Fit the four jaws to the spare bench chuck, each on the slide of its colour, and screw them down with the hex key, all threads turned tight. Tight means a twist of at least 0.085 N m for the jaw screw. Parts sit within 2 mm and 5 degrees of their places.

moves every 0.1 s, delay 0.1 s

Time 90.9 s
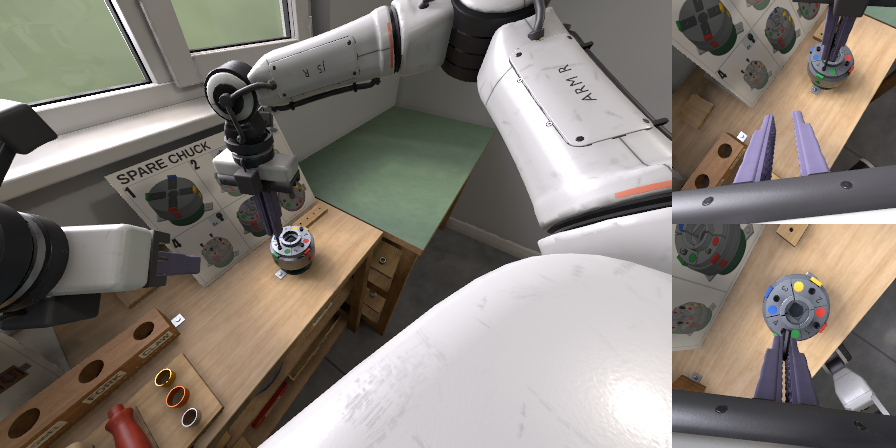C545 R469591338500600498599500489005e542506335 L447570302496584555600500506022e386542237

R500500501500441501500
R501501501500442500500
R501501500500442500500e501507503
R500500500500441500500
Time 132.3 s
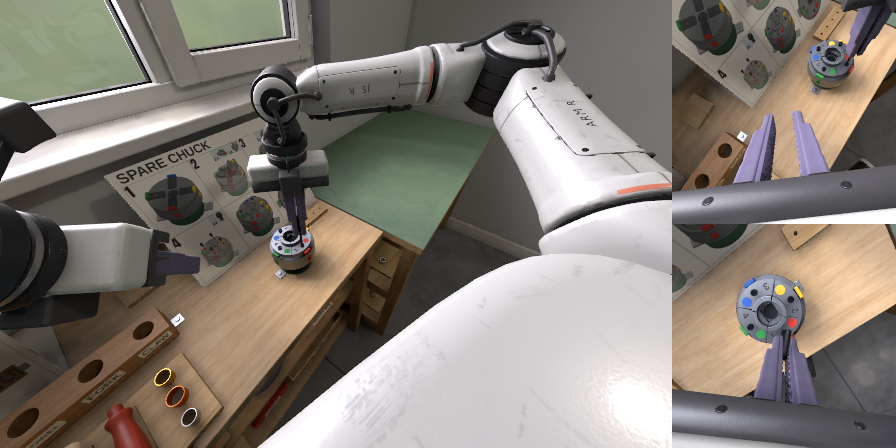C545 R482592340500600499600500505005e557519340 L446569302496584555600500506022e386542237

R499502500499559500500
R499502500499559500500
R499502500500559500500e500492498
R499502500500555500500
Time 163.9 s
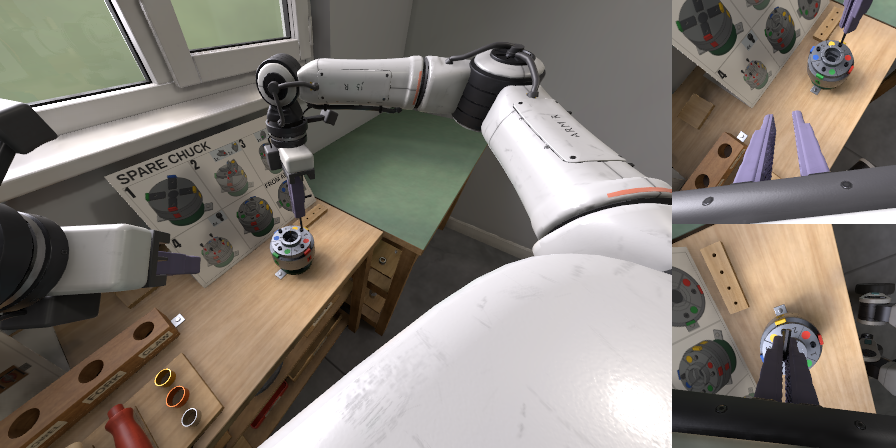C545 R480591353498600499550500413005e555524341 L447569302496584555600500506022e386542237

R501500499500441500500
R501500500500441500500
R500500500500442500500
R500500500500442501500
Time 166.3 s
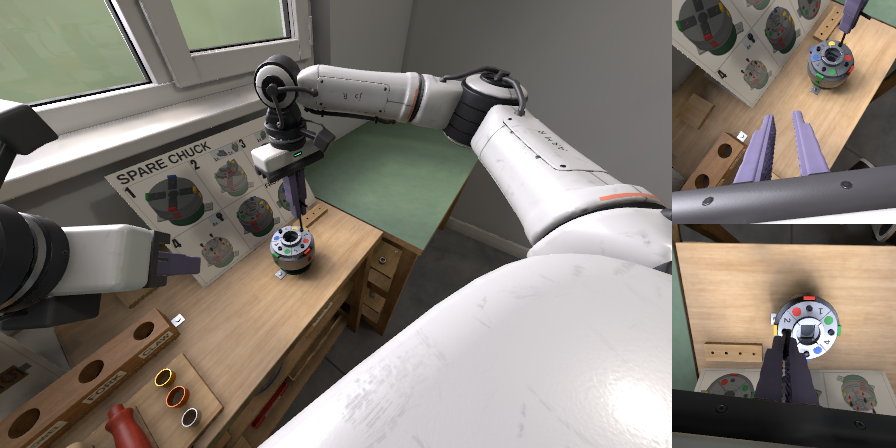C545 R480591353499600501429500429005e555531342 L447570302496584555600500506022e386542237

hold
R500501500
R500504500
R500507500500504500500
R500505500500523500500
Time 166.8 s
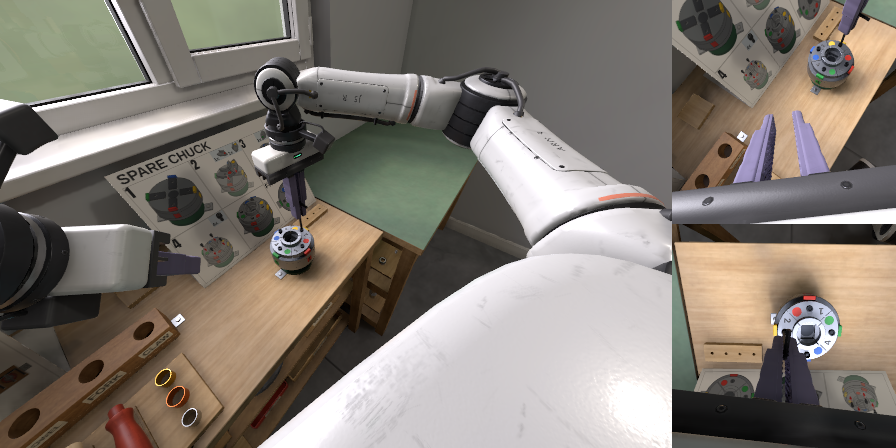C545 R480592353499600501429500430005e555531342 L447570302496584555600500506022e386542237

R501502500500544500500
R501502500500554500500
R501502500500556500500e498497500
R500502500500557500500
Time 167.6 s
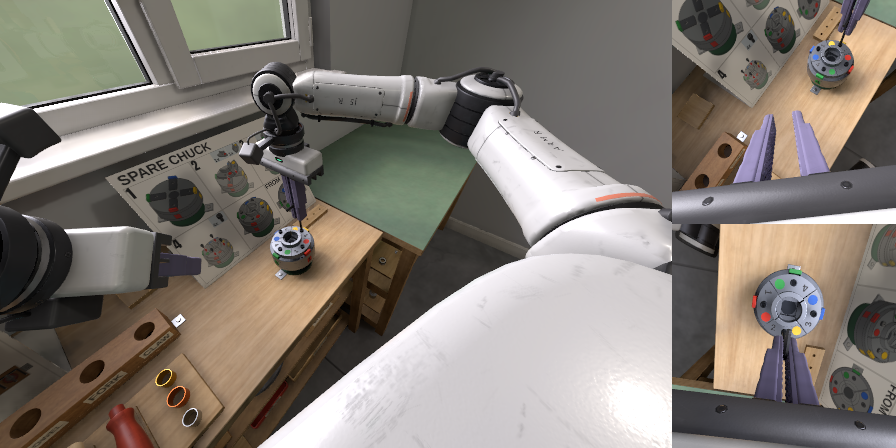C545 R480593353502600502426500567005e553531342 L447570302496584555600500506022e386542237

R500502500500557501500
R500502500500557500500
R500502500500556500500
R500502500500556500500
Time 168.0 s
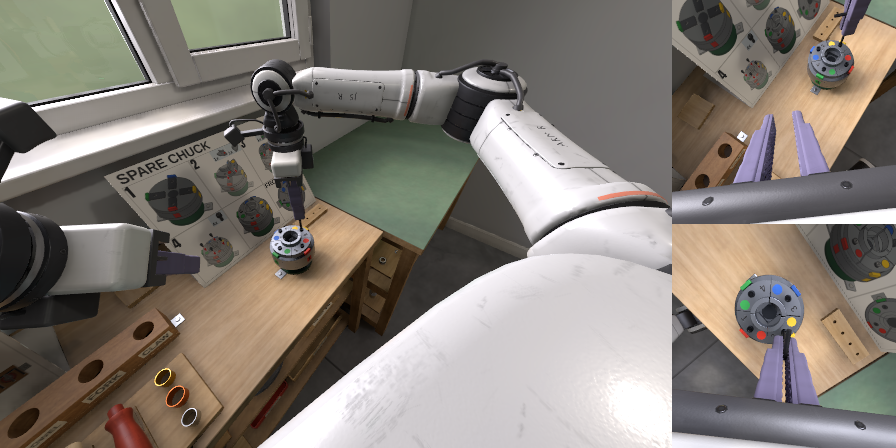C545 R480593353502600500502500600005e553529342 L446569303496584555600500506022e386542237

R500502500500557500500
R499502500500557500500
R499502500500557500500e503495499
R500502500500557500500
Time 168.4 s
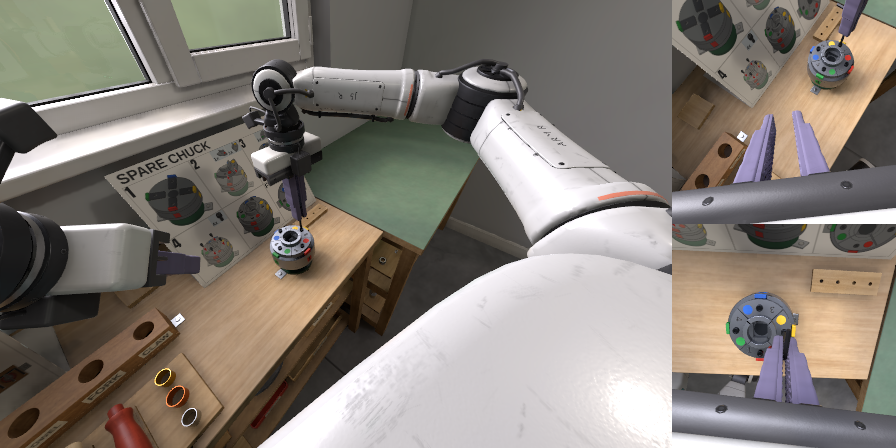C545 R480593353501600498576500565005e553529342 L447569302496584555600500506022e386542237

R500502500500556500500
R500502500500556500500
R499502501500557500500
R499502501500557500500
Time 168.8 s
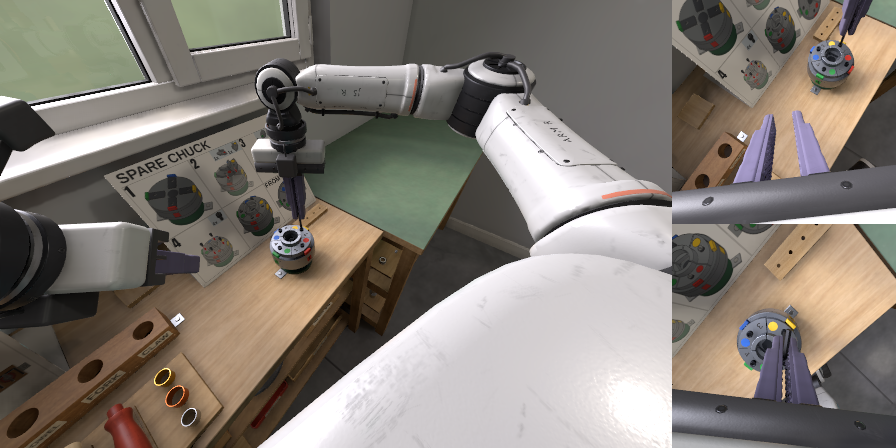C545 R480593353499600498599500485005e554527342 L446569303496584555600500506022e386542237

R500502501500556499500
R500502501500556499500
R500502501500553500500
R500502501500534500500e502494499
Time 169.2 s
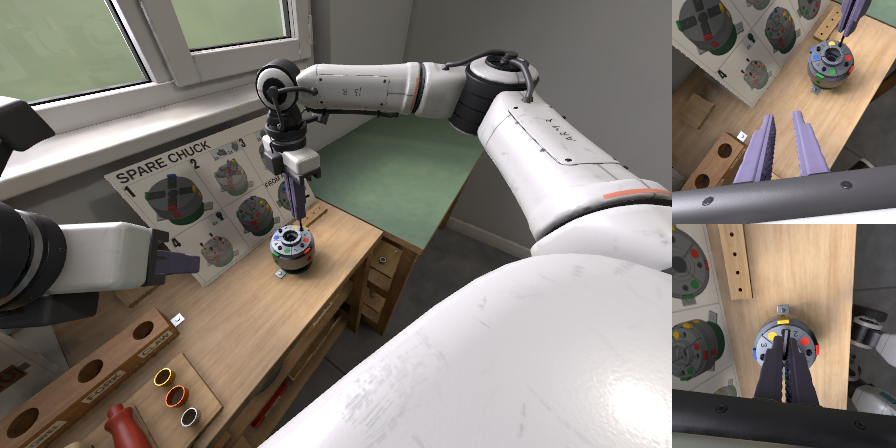C545 R480593353499600499555500417005e555526342 L447569303496584555600500506022e386542237

R500502501500513500500
hold
hold
R500501500501493501500
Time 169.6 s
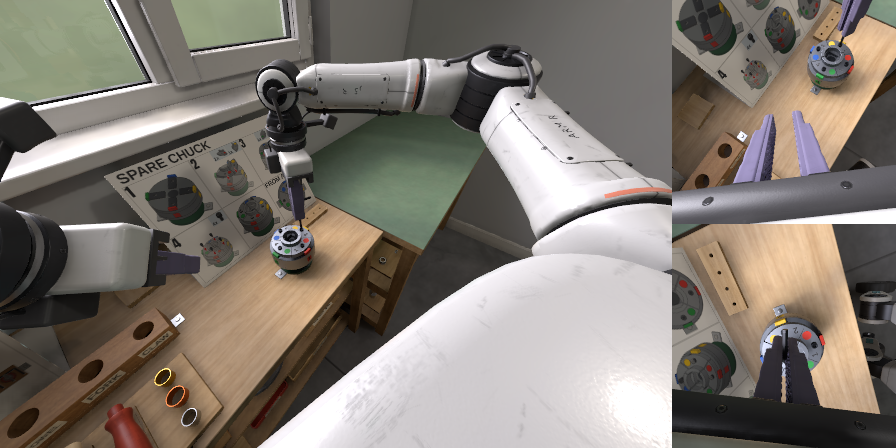C545 R480593353499600499538500408005e555525341 L447569302496584555600500506022e386542237

R500500500501485501500
R500496501500489500500
R500493501500492500500
R500491500501476500500
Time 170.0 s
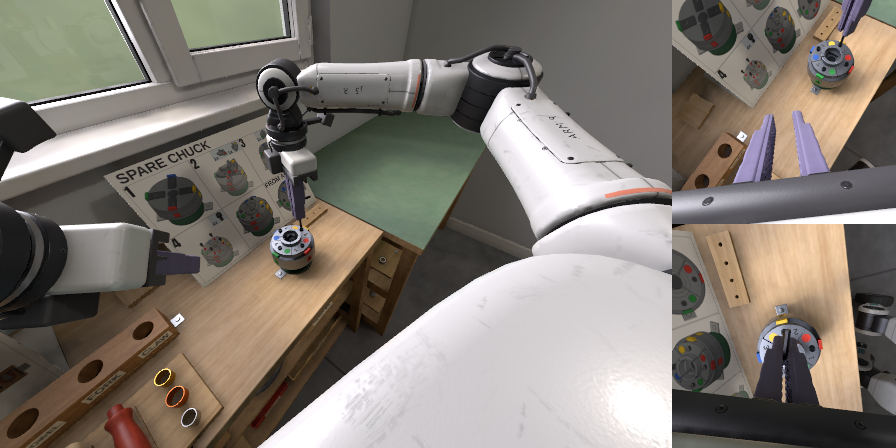C545 R480592353498600499551500414005e555525341 L447569302496584555600500506022e386542237

R499492500501456500500
R497495500501447500500
R496497499501445500500
R496497499502444501500
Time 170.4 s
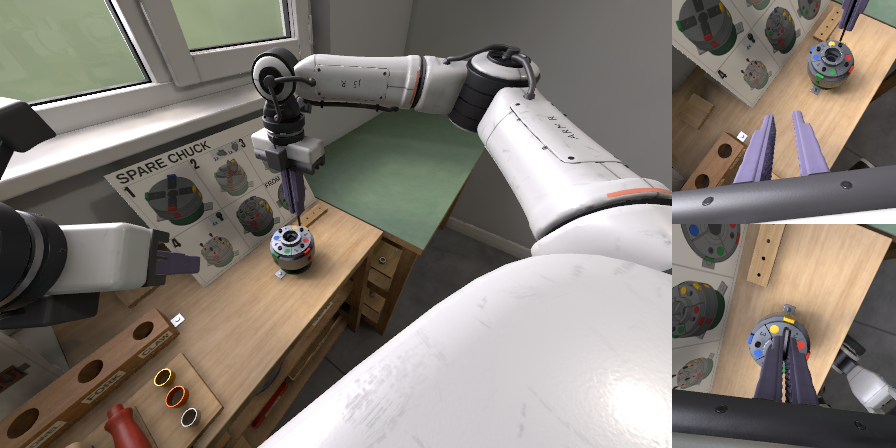C545 R479589353499600499593501463005e554525341 L447569302496584555600500506022e386542237

R496497499501444501500
R495497499501444500500
R495498499501445500500
R495497499501445500500e494499500
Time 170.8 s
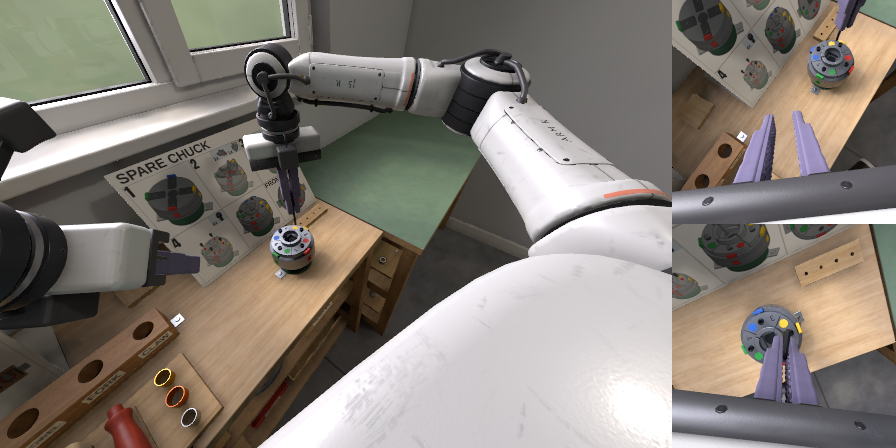C545 R477588352499600500589501546005e552526341 L447569302496584555600500506022e386542237

R495497499501444500500e494499500
R494498499501444500500e494501500
R494499499501444500500e495500499
R494498499501445501500
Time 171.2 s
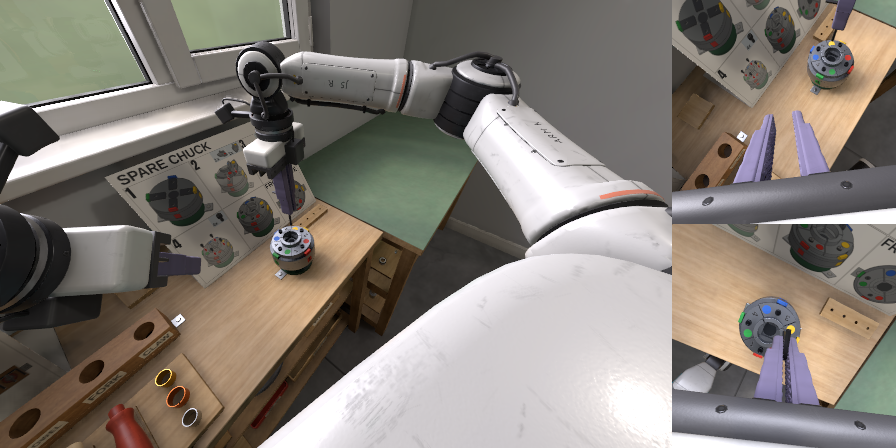C545 R475587352499600500525500597005e550527342 L447570302496584555600500506022e386542237

R494497499501445500500
R494498499501444500500
R494499499501444500500
R494499499501444500500
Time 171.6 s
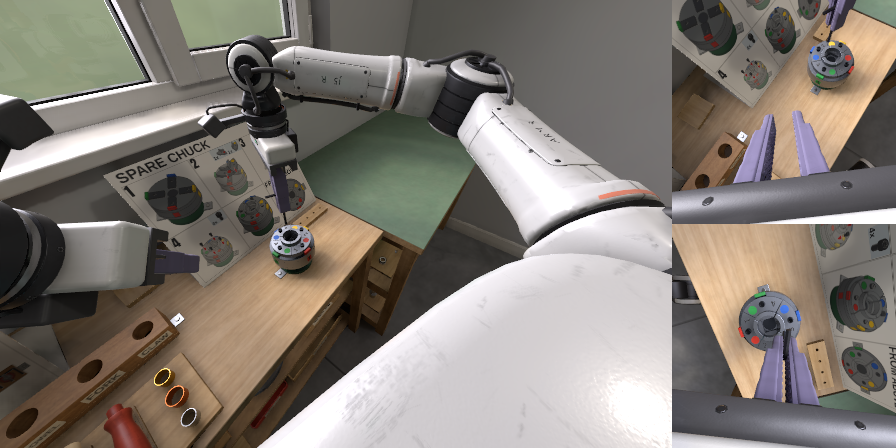C545 R472586352498600500444499583005e547527341 L446569302496584555600500506022e386541237

R494499498501445499500
R494499499501445499500
R493498499501444500500
R493498499501444500500e494498499
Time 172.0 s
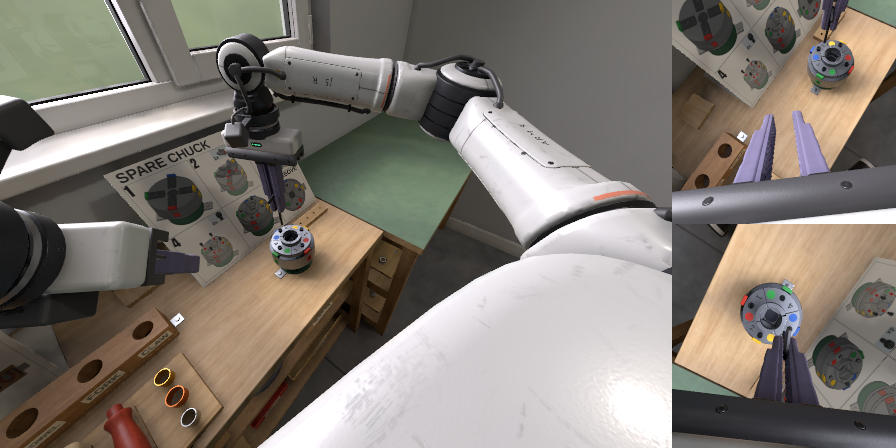C545 R469585351499600500401499514005e544528341 L447569302496584555600500506022e386542237

R494499499502445500500
R494499498501448500500
R494499498501454499500
R497499499501473499500
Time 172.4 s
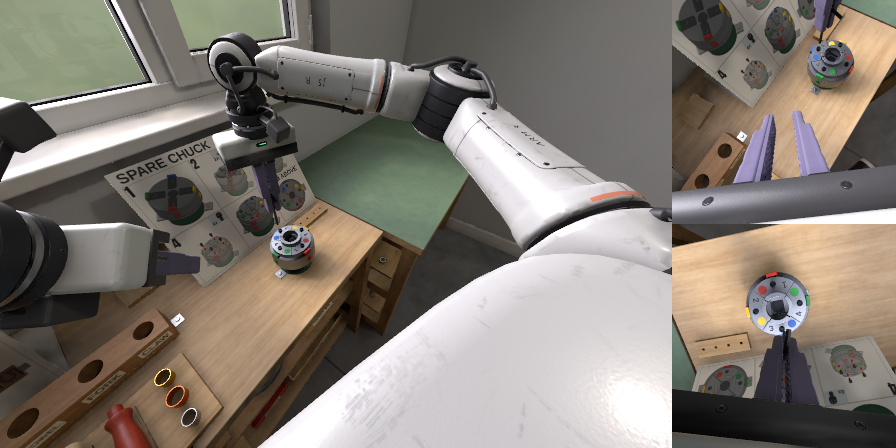C545 R467585350498600501416499445005e542528341 L447569302496584555600500506022e386542237

R499500500500491500500
hold
R500500501500500500500
R500501500
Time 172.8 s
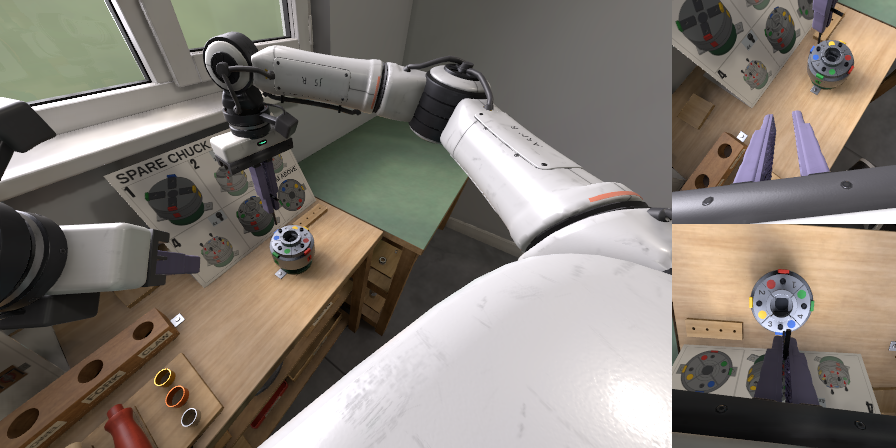C545 R466585350498600501432500426005e541528341 L447569302496584555600500506022e386542237

R502505501500499500500
R503510503500498500500
R503512503500498500500
R502512502
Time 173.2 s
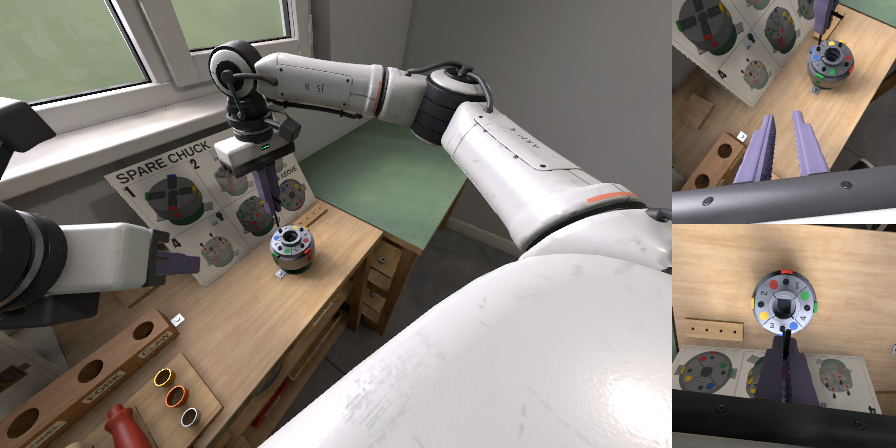C545 R467588351499600501434500425005e541529341 L447569302496584555600500506022e386542237

R501511501
R500508500
R500504500
hold
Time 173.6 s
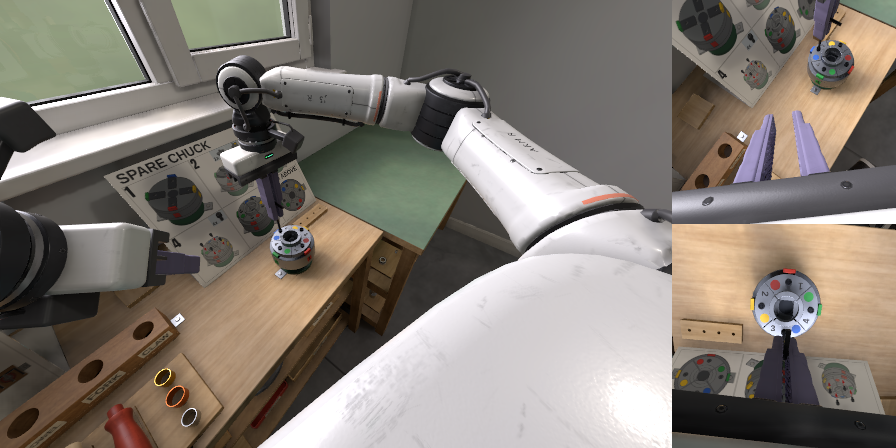C545 R467592351498600501434500425005e542532341 L447569302496584555600500506022e386542237

hold
R501500500500524499500
R501501500500549499500
R501501500500558500500
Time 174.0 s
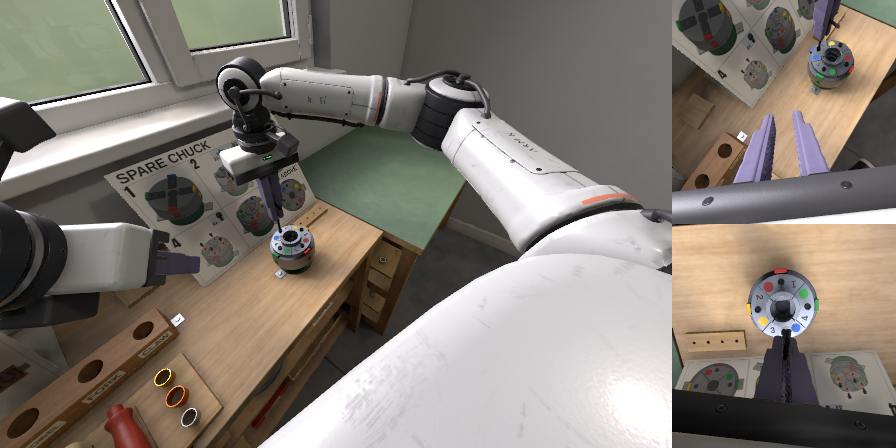C545 R467592352499600502417500444005e542532341 L447569302496584555600500506022e386542237

R501501500500558500500
R501501500499559500500e498494499
R501501500499559500500
R501501500500559500500
